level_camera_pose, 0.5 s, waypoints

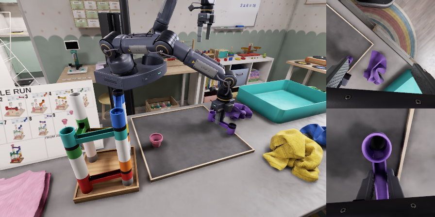R 291 478 706, 1 100 0, 86 -1 50, 20. L 224 120 985, 0 100 0, 56 0 83, 110. Base. Camera 1298, 0 50 87, 100 -1 0
R573619427501600500586499550020 L556530496500600500556500583110 B500500500

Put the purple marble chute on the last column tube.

R563596422500600500593500537015 B501500500
